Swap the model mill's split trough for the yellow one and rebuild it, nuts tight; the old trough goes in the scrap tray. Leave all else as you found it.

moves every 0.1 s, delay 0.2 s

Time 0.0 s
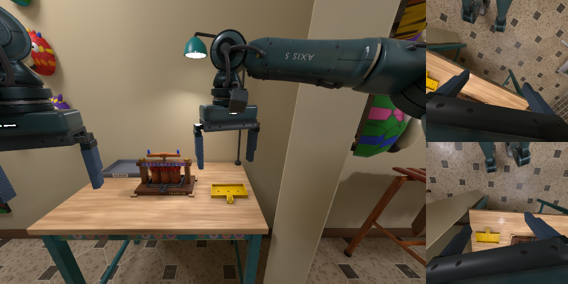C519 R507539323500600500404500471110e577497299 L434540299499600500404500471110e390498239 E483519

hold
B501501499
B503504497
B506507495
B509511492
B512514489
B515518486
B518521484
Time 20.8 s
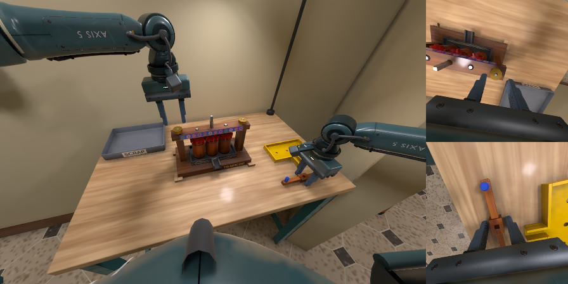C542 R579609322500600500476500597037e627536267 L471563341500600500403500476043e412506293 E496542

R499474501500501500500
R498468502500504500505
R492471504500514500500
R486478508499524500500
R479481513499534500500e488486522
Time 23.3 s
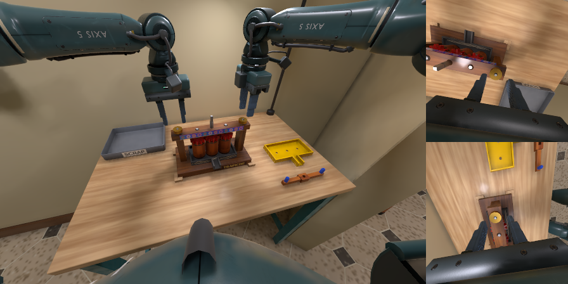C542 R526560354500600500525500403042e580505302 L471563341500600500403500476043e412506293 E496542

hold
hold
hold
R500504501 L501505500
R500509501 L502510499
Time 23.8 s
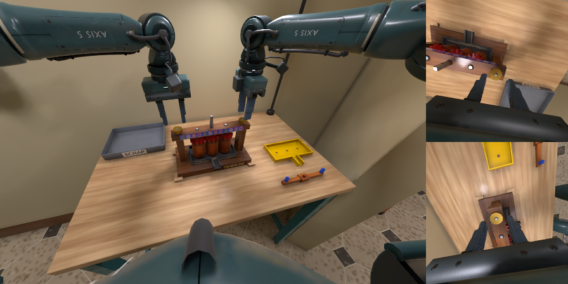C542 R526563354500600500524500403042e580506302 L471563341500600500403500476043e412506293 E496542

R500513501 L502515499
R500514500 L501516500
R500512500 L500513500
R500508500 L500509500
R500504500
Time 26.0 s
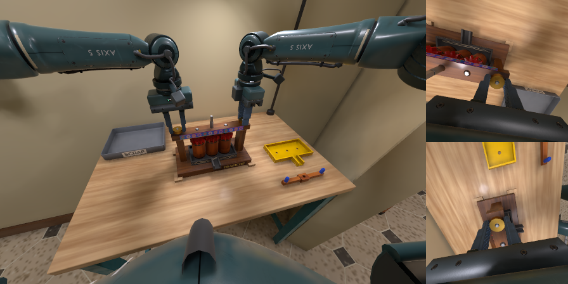C542 R526570354500600500528500404029e580509303 L472571340500600500404500473029e412509294 E496542

R500500499499442500500 L500500499500443500500
R500500500500442500500 L501500499500442500490
R500500500500442500500 L501500500500442500500e507487496
R500500500500442500500 L501500500500442500500
R500500500500443500500e501504501 L501500500499443500500
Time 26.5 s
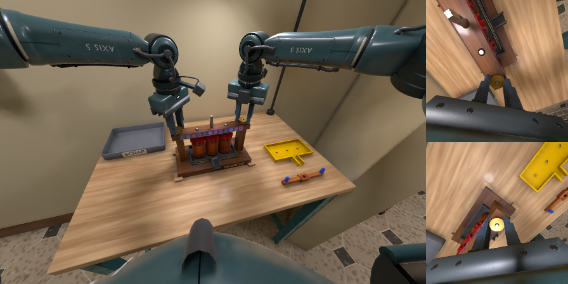C542 R525570354500600500597500477027e582514305 L472571340500600500476500403027e415503292 E496542

R500500500500443500500 L501500500499444500500
R500499500500443500500 L501500500500443500500e511486495
R500499500500443500500 L501500500500443500500
R500499500500443500500 L501500501499443500500e506494498
R500499500500443500500 L501500501499443500500e500502501
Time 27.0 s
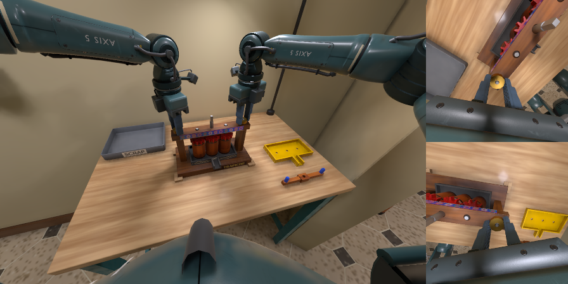C542 R525570354500600500567499574027e583517306 L471571340500600500574500433027e419496289 E496542

R500499500500443500500 L501500501500443500500
R500499500499443500500 L501500501500443500500e500500500
R500499500500443500500 L500500501500443500500e499501501
R500499500500443500500 L500500501500443500500e500501501
R500499500499443500500 L500500501500443500500e500501501
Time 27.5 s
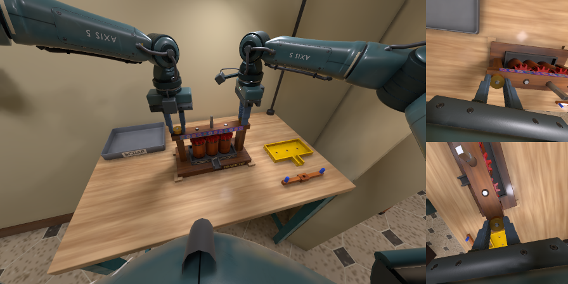C542 R525570354500600500467500594027e583520307 L472571340500600500594500533027e419496289 E496542

R500499500500443500500 L500500501500443500500e501500500
R500499500500443500500 L500500501500443500500e500501501
R500499500500444500500 L500500500499444500500
R500499500500446500500 L500500500499446500500
R500499500500466500500 L500500500500466500500
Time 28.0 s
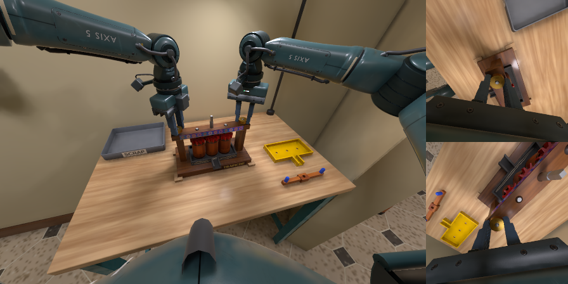C542 R525570354500600500401500517027e584523307 L472571340500600500517500598027e420495289 E496542

R500499500500488500500 L500500500500488500500
hold
hold
hold
hold
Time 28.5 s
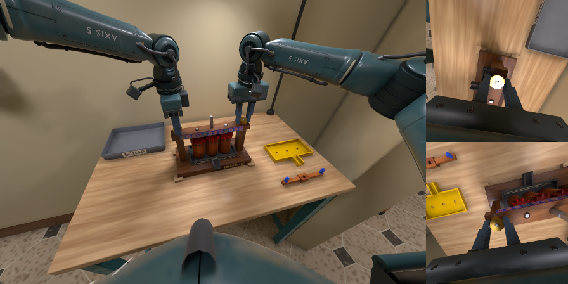C542 R525570354500600500403500476027e584524308 L472571340500600501477500597027e422493288 E496542

hold
hold
hold
R500498500500500500515 L500500500499500500515
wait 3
R500501500499513500500 L500500500500513500500
R500501500499536500500e499495499 L499500500501536500500
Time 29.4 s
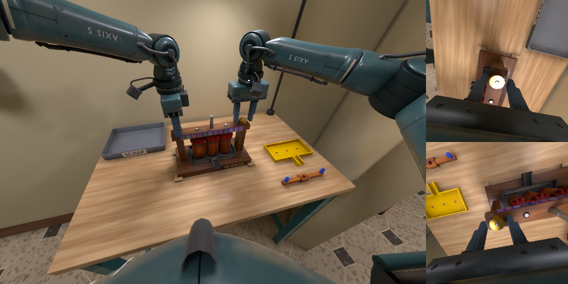C542 R525569354500600500403500476042e584524308 L472571340500600500476500597042e422493288 E496542

R500500500500551500500 L499500500501551500500
R500499500500556500500 L500500499500556500500
R501500500500557500500 L500500500500557500500
R501501500500557500500 L499500501500557500500
R500500500500557500500e500493498 L500500500500556500500
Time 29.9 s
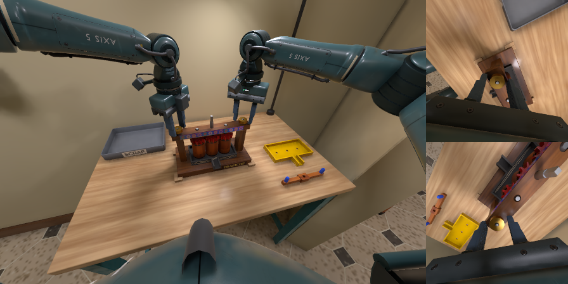C542 R525569354500600500420500560042e583521307 L472571340500600500561500580042e417499291 E496542

R500500500500557500500 L500500500500556500500
R500500500500557500500 L500501500500557500500e495509503
R500500500500556500500 L500501500500557500500
R500500499499557500500 L500500500501557500500
R499500499499557500500 L500500500500557500500
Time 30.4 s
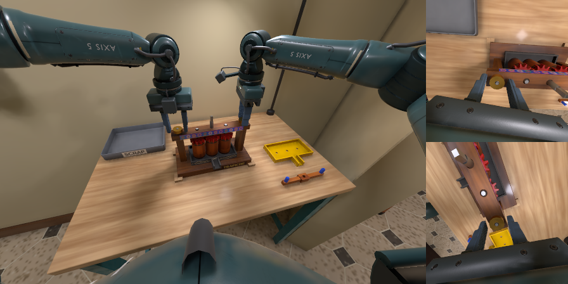C542 R526570355500600500514500599042e583518306 L472571340500600500599500486042e414506293 E496542

R500500500500557499500e498491498 L500500500500557500500
R500500501500557499500 L500500500500557500500
R500500500500557500500 L500500500500557499500
R500500500500557500500 L500500500500557500500e498508502
R500500500500557500500 L500500500500557500500
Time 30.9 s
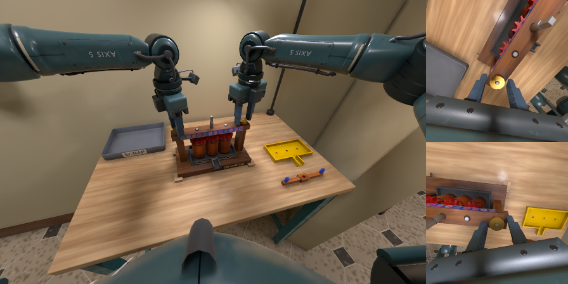C542 R525570354500600500594500535042e583515305 L472571340500600500534500406042e411512295 E496542

R500500500500557499500e497490497 L500500500500557500500
R500500500500557499500 L500500500500556500500
R500500500500558500500 L500500500500557500500
R500500500500557500500 L500500500500558500500e500506502
R500500500500557500500 L500500500500558500500
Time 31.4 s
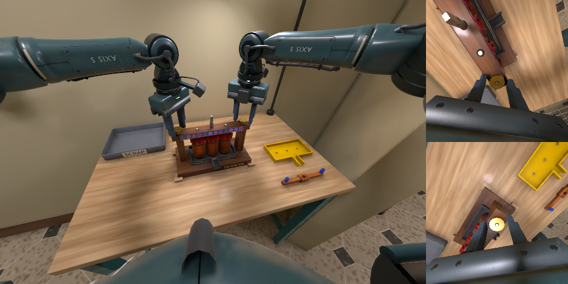C542 R525570354500600500576500435042e581511304 L472571340500600500435500424042e410517296 E496542

R500500500500544500479 L499500500500544500479
R500500500500521500500 L500500500500521500500
hold
hold
R500500500500500500500
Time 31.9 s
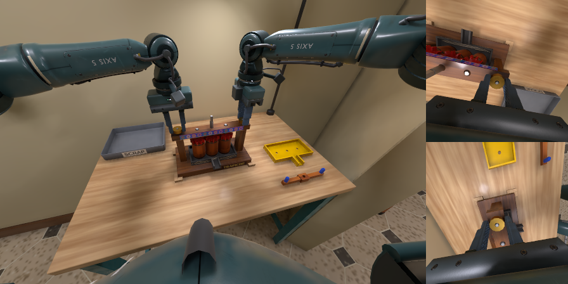C542 R525570354500600500524500403027e580508303 L472571340500600500403500477027e410519297 E496542

L499500500500500500492
R500500500500487500492 L499500500500487500500
R500500500500464500500 L500500500500464500500
R500500500500449500500e502505502 L500500500500448500500e502491498
R500500500500444500500 L500500500500444500500
R500500499500443500500 L500500500500444500500
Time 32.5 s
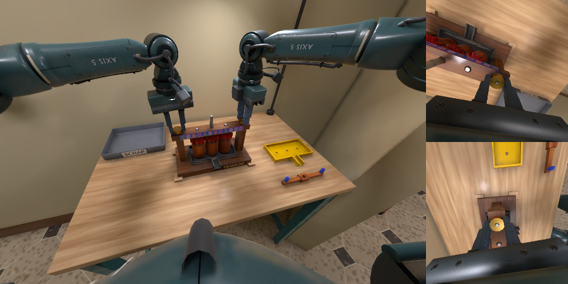C542 R525570355500600500556500417027e581510304 L472571340500600500417500445027e410517296 E496542

R500500499500442500500 L500500500500442500500
R500500499500443500500 L500500500500443500500e503490497
R500500499500443500500 L500500500500443500500
R500500499500443500500e502505501 L500500500500443500500
R500500499500443500500 L500500500500443500500
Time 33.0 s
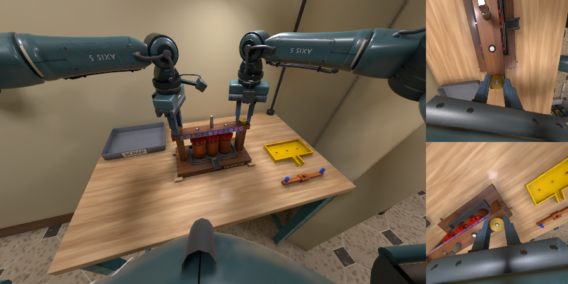C542 R525569355500600500600500509027e582515305 L472570340500600500508500400027e411512295 E496542

R500500499500443500500 L500500501500443500500
R501499500500443500500 L500500501500443500500e505489497
R501499500500443500500 L500500501500442500500
R501499500500443500500 L500500501500442500500
R501499500500443500500e501503501 L500500501500443500500
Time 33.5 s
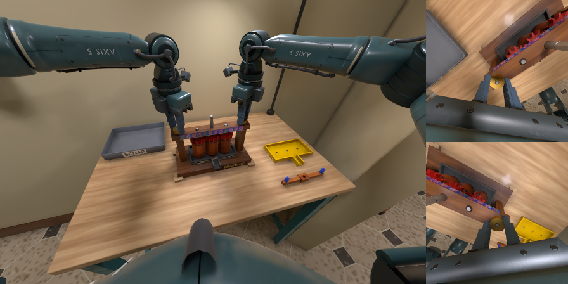C542 R525569355500600500540500592027e583518306 L472571340500600500591500459027e413507293 E496542

R501499500500443500500 L500500501500443500500
R501499500500442500500 L500500501500443500500e507487495
R501499500500443500500 L500500501500443500500
R501499500500444500500 L500500501500443500500
R501499500499442500500 L500500500500442500500
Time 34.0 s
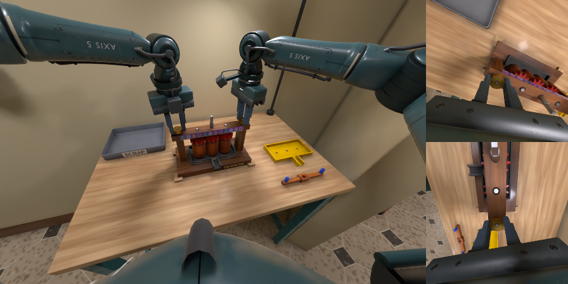C542 R525570354500600500439500579027e583521307 L472571340500600500580500560027e416501291 E496542

R500499500500443500500e500502501 L500500500500443500500e510486494
R500499500500443500500 L500500500500444500500
R500499500500455500500 L500500500500456500500
R500499500500478500500 L500500500500478500500
hold
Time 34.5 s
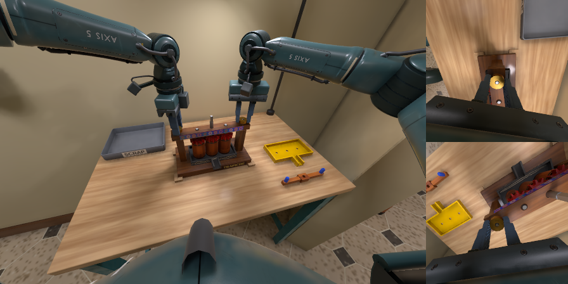C542 R525570354500600500401500486027e584523307 L472571340500600500487500599027e421494288 E496542

hold
R500499500500500500515 L500500500500500500515
hold
hold
hold
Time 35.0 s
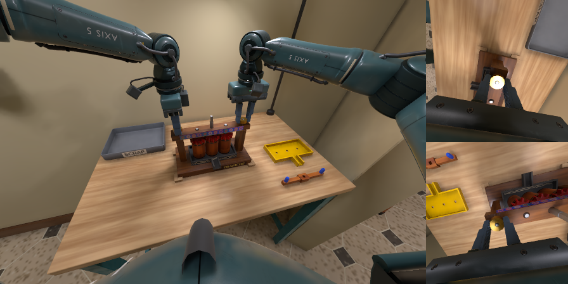C542 R525569354500600500403500476034e584523307 L472571340500600500476500597036e421494288 E496542

R500501500500504500500 L500500500500504500500
R500501500500524500500 L500500500500524500500
R500501500500545500500 L500500500500546500500
R500500500500555500500e501495498 L499500500500555500500
R500500500500557500500 L500500500500556500500
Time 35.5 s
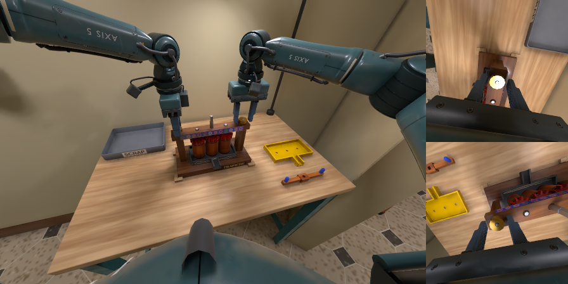C542 R525569354500600500400500500042e584523307 L472571340500600500501500600042e419496289 E496542

R500500500499558500500 L500500500500557500500
R500500500500557500500e499493498 L500500500500557500500e493510504
R500500500500557500500 L499500500500557500500
R500499500500557500500 L500500500500557500500
R500500500500557500500 L500500500500557500500
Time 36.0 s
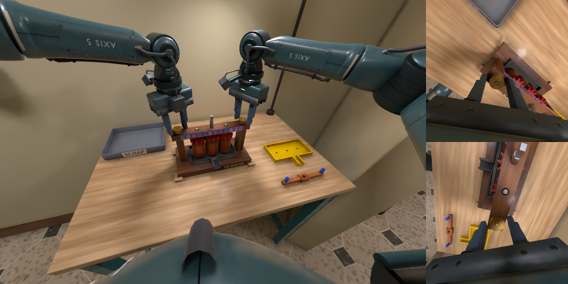C542 R525569354500600500451500587042e583520307 L472570340500600500588500548042e415503292 E496542

R500500500500557500500 L500500500500557499500
R500500500500557500500e499492498 L500500500500557500500e496509502
R500500500500557500500 L500500500500557500500
R500500500500557500500 L500500500500557500500
R500500500500557500500 L500501500500557500500
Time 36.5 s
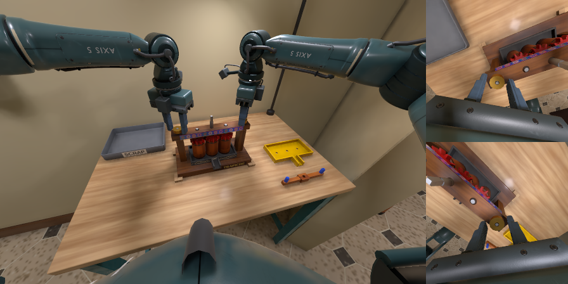C542 R525569354500600500554500584042e583516306 L472570340500600500584500446042e412509294 E496542

R500500500500557500500 L500501500500557500500e497507502
R500500500499557500500 L500500500500557500500
R500500500499557500500 L500500500500557500500
R500500500500557499500e496490497 L500500500500557500500
R500500499500556499500 L500500500500556500500
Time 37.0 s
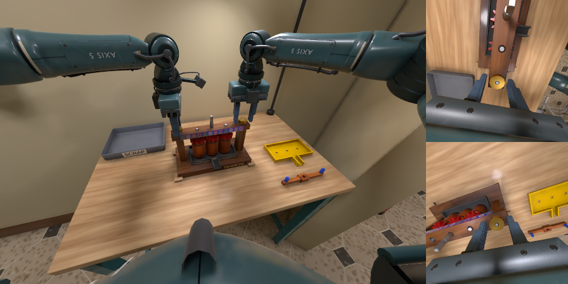C542 R525569355500600500600500493042e582514305 L472571340500600500492500400042e410514296 E496542

R500500500500557500500 L500500500500557500500e499506502
R500500500500557500500 L500500500499557500500
R500500500500554500479 L499500500500554500479
R500500500500534500500 L499500500500534500500
R500500500500512500500 L500500500500512500500
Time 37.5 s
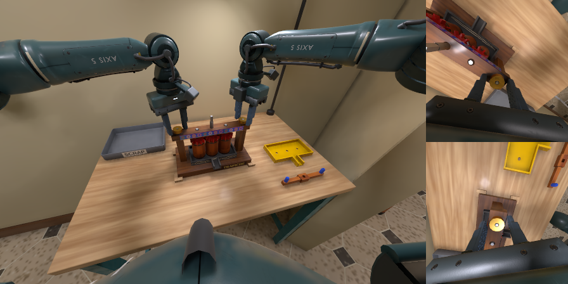C542 R525569354500600500543500410042e581509303 L472571340500600500409500458042e410518297 E496542

hold
hold
hold
R500500500499496500492 L499500500500496500492
R500500500500476500500 L499500500500476500500
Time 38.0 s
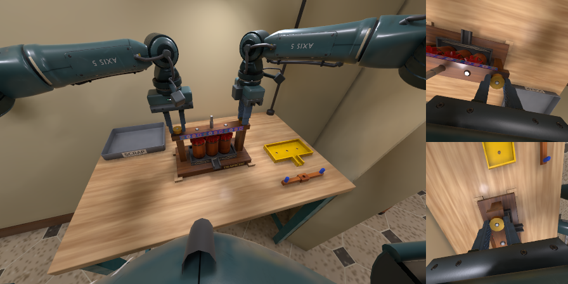C542 R525569354500600500524500403027e581508303 L472571340500600500403500477027e410519297 E496542

R500500500500455500500 L499500500500454500500e501492498
R500500500500445500500 L500500500500444500500
R500500500500443500500 L500500500500442500500
R500500500500443500500e502505501 L500500500500442500500
R500500500500443500500 L500500500500443500500e503489497
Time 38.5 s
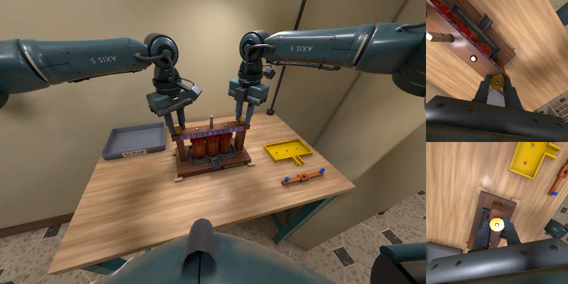C542 R525569355500600500585500447027e582512305 L472571340500600500447500415027e410516296 E496542

R500500500500443500500 L500500500500444500500
R500500500500443501500 L500500500500443500500
R500500500500443500500 L500500500500443500500
R500500500500443501500 L500500500500443500500e504489497
R500500500500442501500 L500500500500442500500
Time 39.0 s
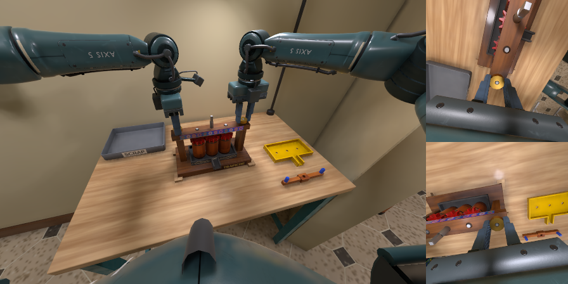C542 R525569355500600500587499549027e582516306 L472570340500600500548500412027e411511295 E496542

R500500500500442501500 L500500501500443500500
R500500500500443501500e502503500 L500500501500443500500
R501500500500443500500 L500499501500443500500
R501500500500443500500 L500499501500443500500e506488496
R501500500500443500500 L500499501500443500500
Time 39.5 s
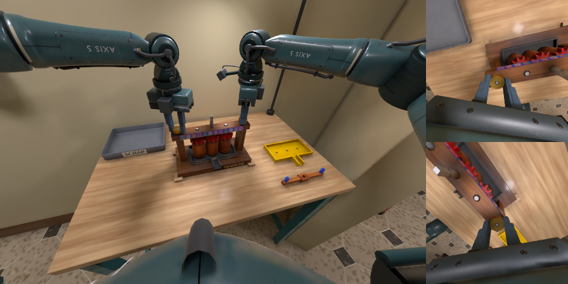C542 R525569355500600500498500600027e583519306 L472570340500600500600500501027e413506293 E496542

R500500500500444500500 L500500501500443500500
R500500500500443500500 L500500500500443500500e508487495
R500500500500443500500 L500500500500443500500
R501500500500443500500 L500500500500443500500
R500500500500443500500 L500499500500443500500
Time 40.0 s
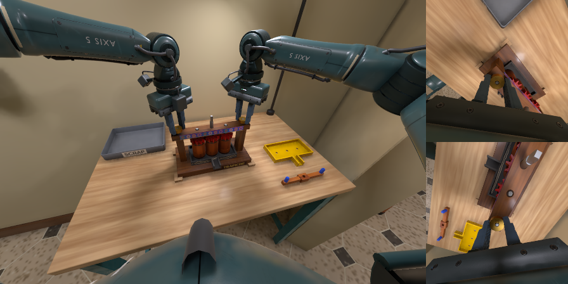C542 R525569354500600500411500546027e583522307 L472570340500600500547500588027e417499290 E496542

R500500500500447500500e500501500 L500499500500447500500
R500500500500466500500 L500499500500466500500
hold
R500500500500498500500
hold
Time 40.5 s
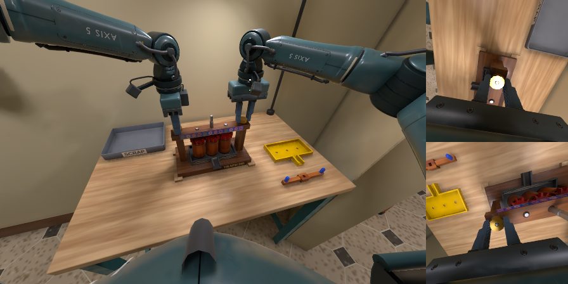C542 R525569354500600500403500476027e583523307 L472570340500600500477500597027e421494288 E496542

hold
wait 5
R500501500500500500515 L500500500500500500515
hold
hold
hold
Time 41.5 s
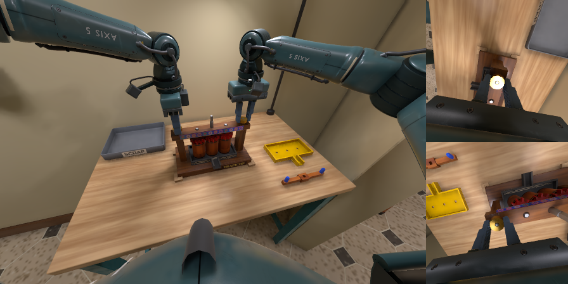C542 R525569354500600500403500476035e583523307 L472570340500600500477500597031e421494288 E496542

hold
hold
R500500500500513500500 L500500500500513500500
R500500500500536500500 L500500500500535500500e494506503
R500500500500551500500 L500500500500551500500
R500500500500556500500 L500500500500556500500
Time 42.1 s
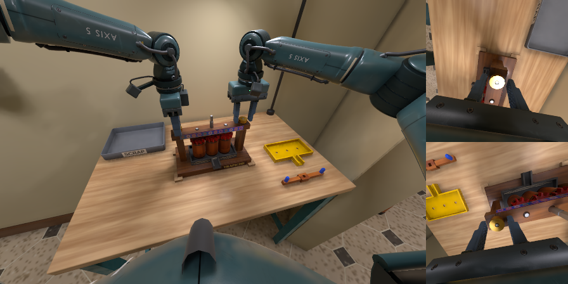C542 R525569354500600500400500491042e583523307 L472570340500600500492500600042e419496289 E496542

R500500500500557500500 L499500500500557500500
R500499500500557500500 L500500500500557500500
R500499500500558500500e500493498 L500500500500558500500e494510504
R500500500500558500500 L500500500500557500500
R500500500500557500500 L500500500500557500500
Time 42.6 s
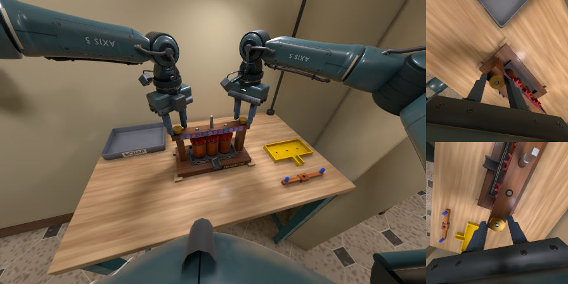C542 R526569354500600500443500582042e583520307 L472570340500600500582500557042e415503292 E496542

R500500500500557500500 L500500500500557500500
R500500500500557500500 L499500500500557500500
R500500500500557500500e499492498 L500500500500557500500e496509503
R500500500500556500500 L500500500500556500500
R500500500500557500500 L500500500500557499500
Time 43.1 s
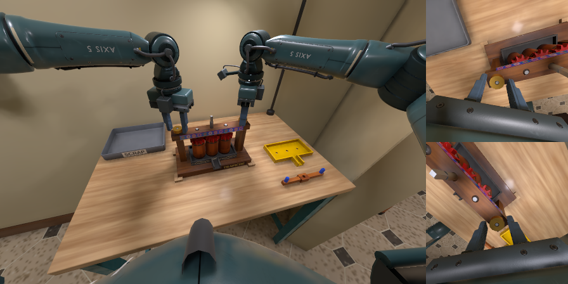C542 R526570354500600500545500589042e583518306 L472570340500600500589500455042e412509294 E496542

R500501500500557500500 L500501500500557500500
R500500500500557499500e497491497 L500501500500557500500e499507502
R500499500500557500500 L500500500500557500500
R500499500500557500500 L500499500500557500500
R500500500499556500500 L500500500500556500500
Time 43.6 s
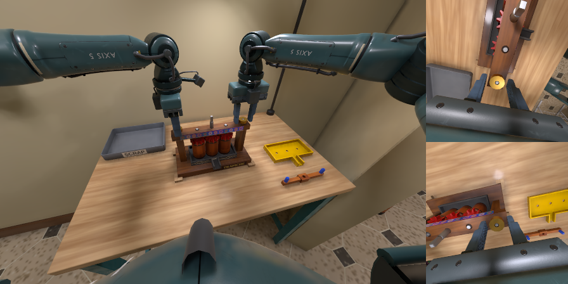C542 R525569354500600500600500504042e582513305 L472570340500600500503500400042e410513295 E496542

R500501500500557500500 L500500500500557500500
R500500500500558499500 L500500500500557500500e499506502
R500500499500557499500 L500500500500557500500
R500500500500544500479 L500500501500545500479
R500500500500522500500 L499501500500522500500
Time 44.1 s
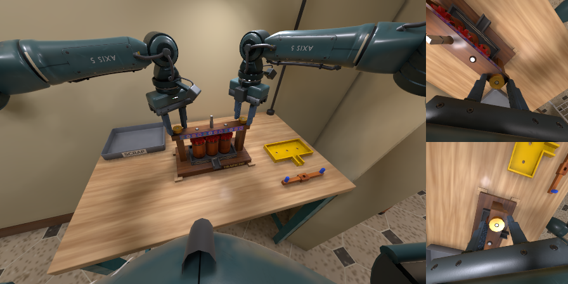C542 R526569354501600500552500414042e581510304 L472570340500600500414500449042e410518297 E496542

L500500500
hold
hold
L499500500500500500492
R500500500500487500492e500499499 L499500500500487500500
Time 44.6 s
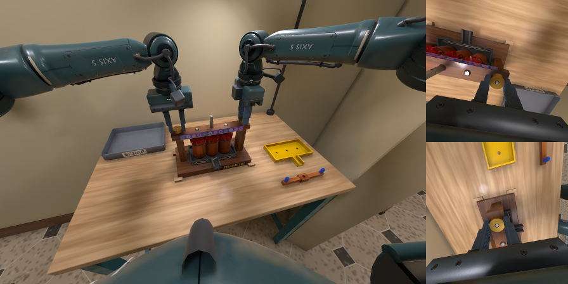C542 R526570354500600500524500403027e581509304 L472570340500600500403500477027e409519297 E496542

R500500500500464500500 L500500500500464500500e501493498
R500500500500449500500 L500500500500448500500
R500500499500444501500 L500500500500443500500
R500499499500443501500 L500500500500443500500
R500499499500443500500 L500500500500443500500e502490497
